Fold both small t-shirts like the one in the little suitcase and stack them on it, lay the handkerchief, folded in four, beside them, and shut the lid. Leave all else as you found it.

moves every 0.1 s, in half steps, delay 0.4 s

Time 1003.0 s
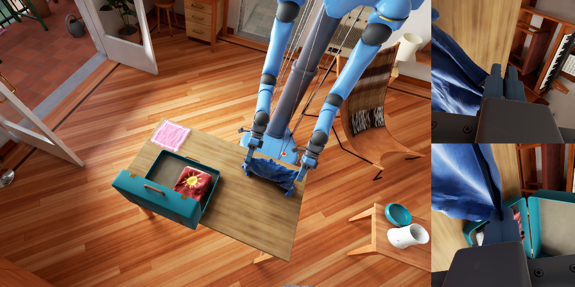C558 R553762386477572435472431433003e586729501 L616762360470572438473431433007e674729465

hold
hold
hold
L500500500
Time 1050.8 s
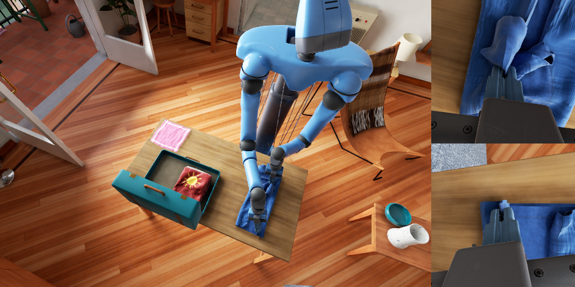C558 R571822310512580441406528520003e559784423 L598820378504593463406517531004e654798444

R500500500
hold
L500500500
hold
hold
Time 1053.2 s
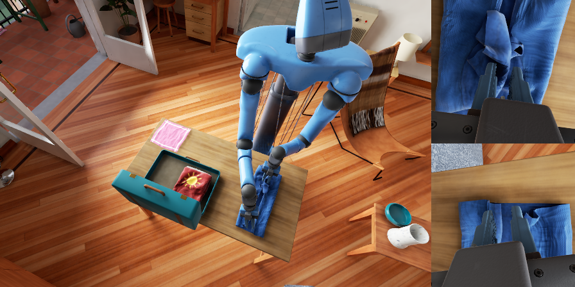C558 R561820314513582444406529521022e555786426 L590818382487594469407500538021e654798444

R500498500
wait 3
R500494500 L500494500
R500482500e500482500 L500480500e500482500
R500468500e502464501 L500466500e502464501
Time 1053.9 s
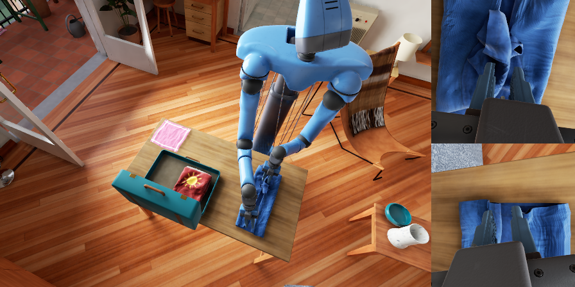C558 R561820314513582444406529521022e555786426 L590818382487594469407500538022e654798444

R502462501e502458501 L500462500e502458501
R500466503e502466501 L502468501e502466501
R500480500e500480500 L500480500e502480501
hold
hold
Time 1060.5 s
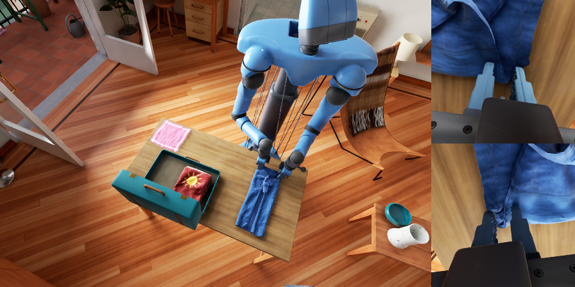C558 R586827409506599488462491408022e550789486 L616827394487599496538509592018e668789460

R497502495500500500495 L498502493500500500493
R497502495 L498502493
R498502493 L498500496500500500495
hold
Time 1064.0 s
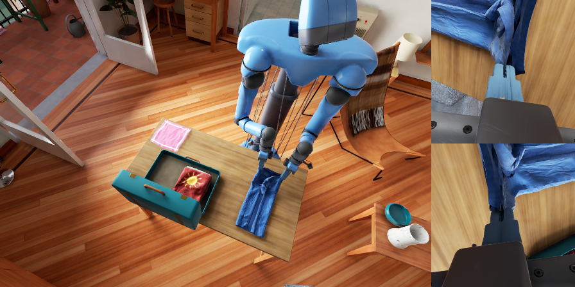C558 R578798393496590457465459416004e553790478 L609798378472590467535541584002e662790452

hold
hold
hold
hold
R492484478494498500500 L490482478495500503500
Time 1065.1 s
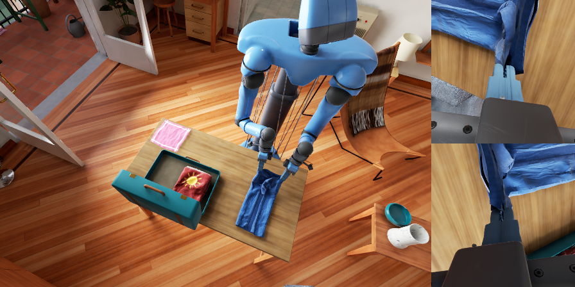C558 R576794388496589454466456417004e555790474 L607794374470589464534545583002e660790448

R470490433494500500500 L472488434
R469496432 L470496433496500502500
R470500433 L470502433
R470506436 L472506434499500502500
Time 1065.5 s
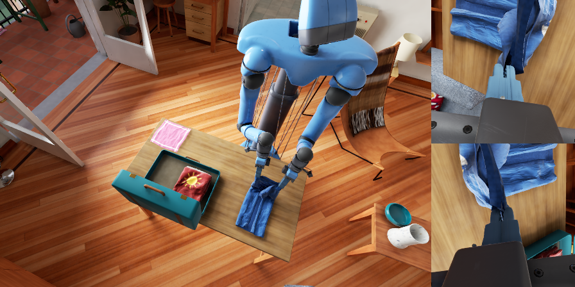C558 R570788374495586449467450420004e558789463 L601788360468586460533550580002e652788436

R472512437498498499500 L473510436502500501500
R472518440501498498500 L473518438503500500500
R474522441 L474522441503502500500
R475526445504500498500 L475526445504500498500
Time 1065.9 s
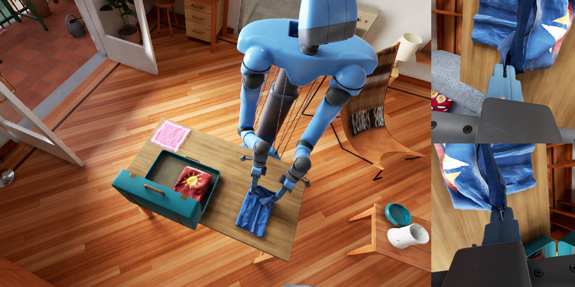C558 R563787359495585447467449421004e558787452 L594787345466584458533552579002e646785425

R477530449505500497500 L479530448504500498500
R479534454505500497500 L481534455507500498500
R481536458505500497500 L482538459507500498500
R483538465508500496500 L484540463507500498500
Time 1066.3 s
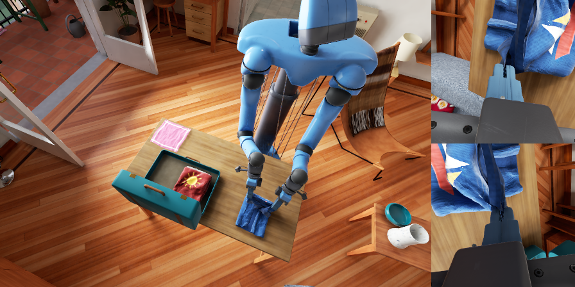C558 R557791345496586448467450420004e557785443 L588791331466585461533550580002e641780414

R485540469508500496500 L486540467508500496500
R488540474508500496500 L488540474510500495500
R490540478510500495500 L490540478511500496500
R491540482510500495500 L491540482510500498500
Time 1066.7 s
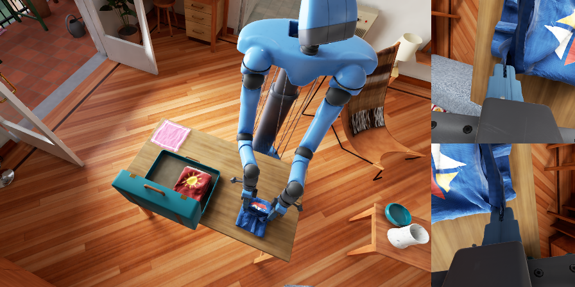C558 R552799334498588453466455417004e555781435 L583799320467588465534545582002e637775406

R493540486510500495500 L494540485510500495500
R495538490511500496500 L496538489510500495500
R496536492511500496500 L496536492511500496500
R497534495510500495500 L498536496511500496500
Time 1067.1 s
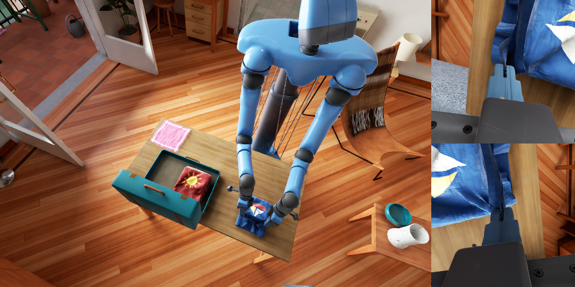C558 R549808328501591460465463414004e553778428 L580808313470591472535538586002e634770399

R498530499508500496500 L501530498508500496500
R500516500506500500500 L500516500505500497500
hold
hold
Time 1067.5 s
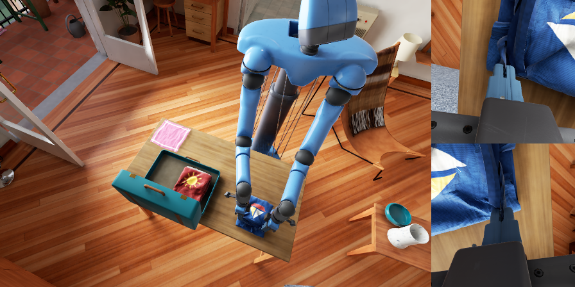C558 R548817325505594467464471411003e552775423 L579817311473594480537529588002e631764393

hold
L502500501
hold
hold
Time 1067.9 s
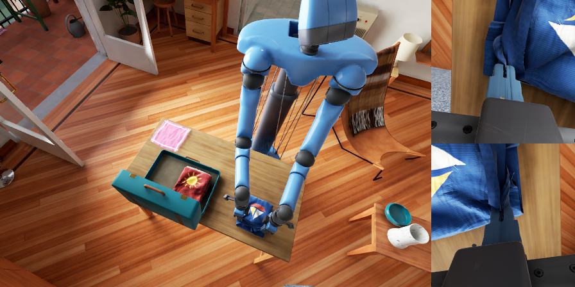C558 R547821325506596471463475410003e551774421 L579821310475596484537525589002e630761390

hold
hold
hold
L500500500
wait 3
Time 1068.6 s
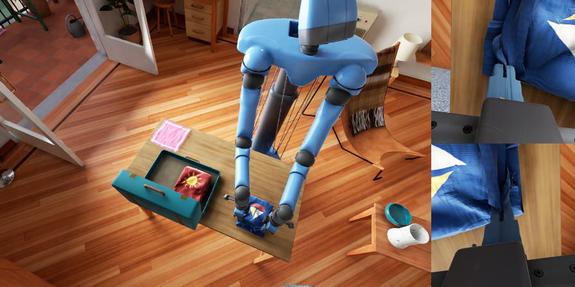C558 R547821325506596471463475410003e551774421 L579821310475596484537525589002e630761390

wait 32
R498502496501500498513 L498500496499500502514
R496502492 L496502492497500503515
R496502492 L496502492
R498502493503500500510 L498502493498500499510
R498502496504500498500 L498502496
R498502496504500498500 L498502496500500500500
R496500492504500498500 L496500489499500502500
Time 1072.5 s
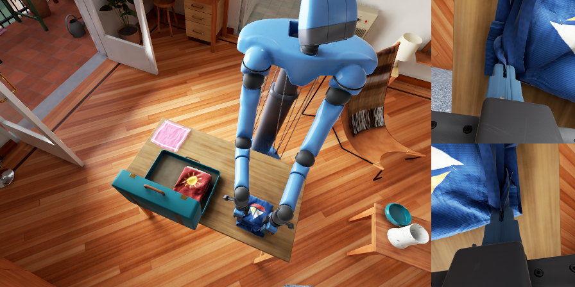C558 R547822324507596472463476410008e551773420 L578822309474595483537526589007e630761390

R494498485 L493498484495500503500
R493500484503500500500 L493500484493500502500
R491500482504502498500 L493500484493500502500
R491500482 L493498484
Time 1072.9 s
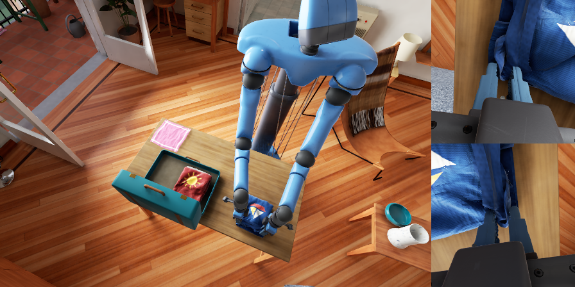C558 R546822323507596474463479410018e550771418 L578822308474595483537526589017e629759389

R493494484500502500503 L494494482495498503503
R495478488494506500500 L498478487495492506500
R497462495489514501506 L501462498496486507506
R499452502486516501500 L505452504496484507500
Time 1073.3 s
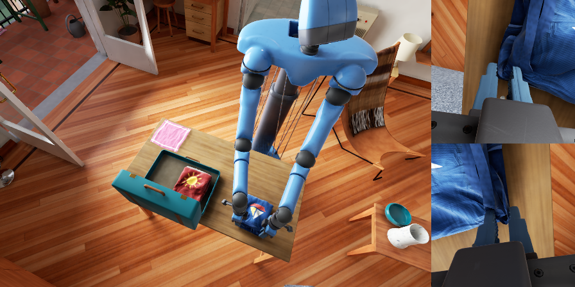C558 R545823319509597477462482409018e549767413 L576822305473594479537531588018e629757388

R500452503486516501500 L505454504496486507500
R499472502490510502500 L503472503499490504500
hold
L500500497500500500500
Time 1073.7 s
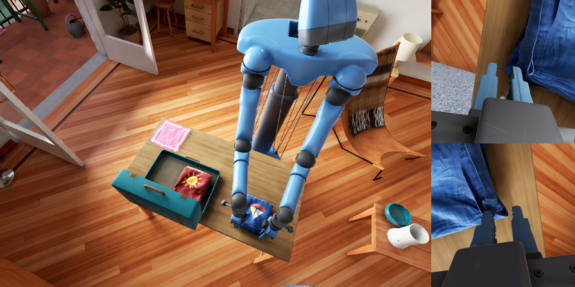C558 R544818317507596473457478412024e549766412 L576818302471592474530535589023e629758388

L500500497
hold
hold
hold
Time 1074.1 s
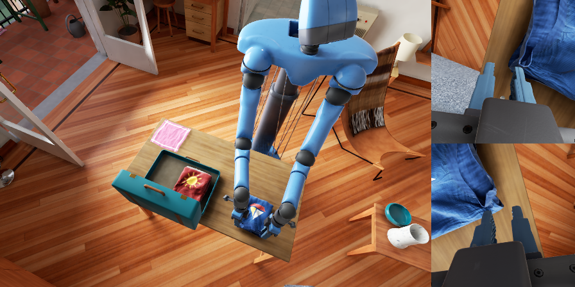C558 R543812317503594465451471418024e550769416 L576812303470591471522537590023e631761391

hold
hold
R500498506501514493503 L503498505506486505503
R500496513502528486504 L507498511512474510504
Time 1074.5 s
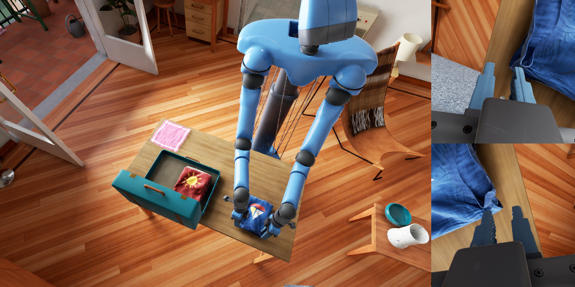C558 R543812317503594465451471418024e550769416 L576812302469591471522537590023e631761391

R500496516501532483500 L510496513514470512500
R501498514500532484506 L508496515515468513506
R501498514500532484500 L508498515514468514500
R501496514501532483500 L510498513512470513500
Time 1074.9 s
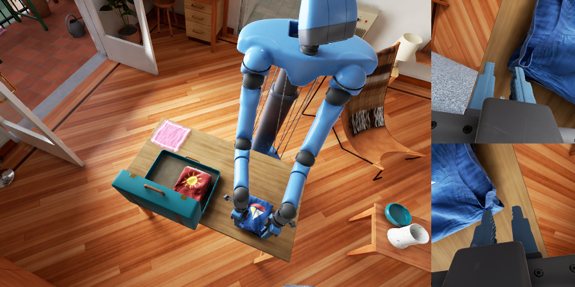C558 R543812318504594466444474421024e550770416 L577812303469591471515534593023e631762391

R500498516503532484500 L510496513514470512500
R501498514503532484504 L508496512514470512504
R502498513500532484500 L508498512514470512500
R501500511502532486500 L507502514514468512500
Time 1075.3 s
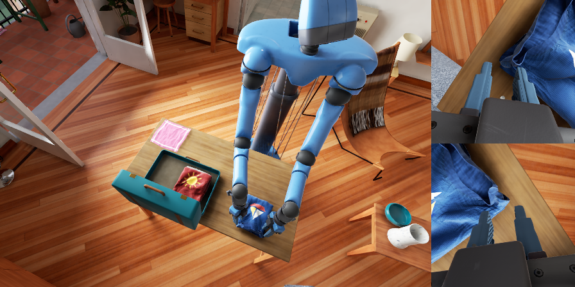C558 R544811321507593464423482438030e549772419 L579811306467590473489524596029e633764393

R502504510503532487500 L504504511512468510500
R503506505505532488500 L501506508512468508503
R505510504505532488500 L499508507512468508500
R505510504505532488504 L499510507512470508500
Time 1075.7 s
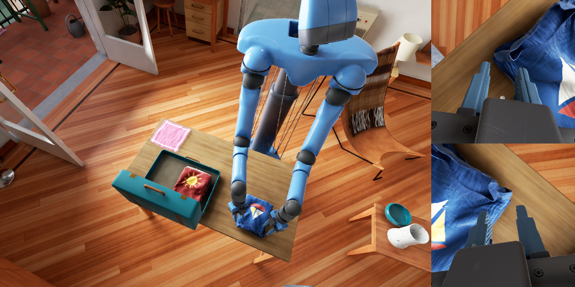C558 R544811324510592463409493459034e549774422 L581811309465590475464512593033e635767395

R506510505505532491500 L501510508513470506500
R506510505505532491500 L501510508513468506500
R505512504505532488500 L499512507510468506500
R505512504505532488500 L499512507510468506503
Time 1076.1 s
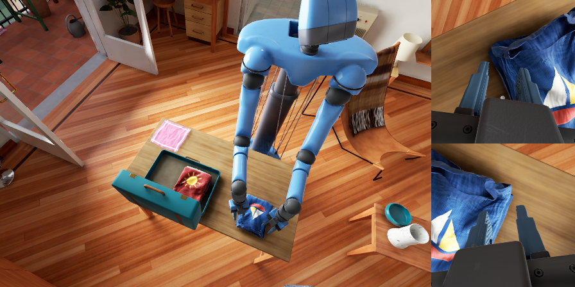C558 R545813325509593464401504483034e549775424 L581812311465590475442500581036e636769397

R505510504503530490500 L498510509512468508500
R505510504503530490503 L498510509512468508504
R505510504506532490500 L499510507512468505500
R505510504506530490500 L499510507512472505500
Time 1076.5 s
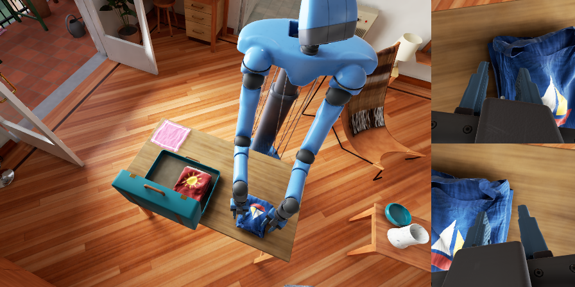C558 R546815326508593465401512509038e550776424 L581815312467591475424490564036e636770398

R503506503502518494500 L499506504507484504500
L500502503502494501500
hold
hold
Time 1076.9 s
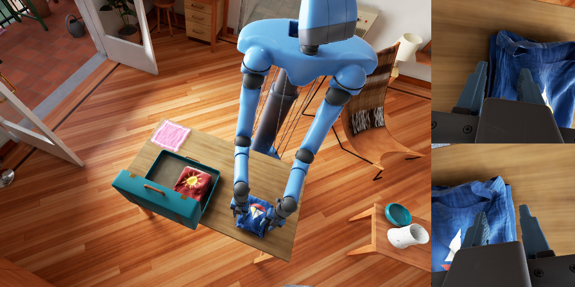C558 R547817327507594467407519533041e551776425 L581817314469592475411481542040e635770399

hold
hold
R501520493 L495520490
R503538487 L491538482
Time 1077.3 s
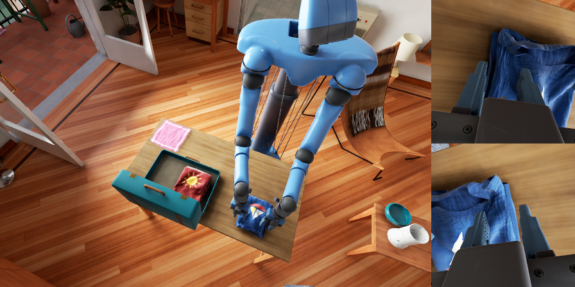C558 R547818327507594467410520538041e551776425 L581818314469592475409480537040e635770400

R502534488 L493532486
R500520494 L496518492
R500512497 L500512497
R500508500 L500508500
R500504500 L500504500
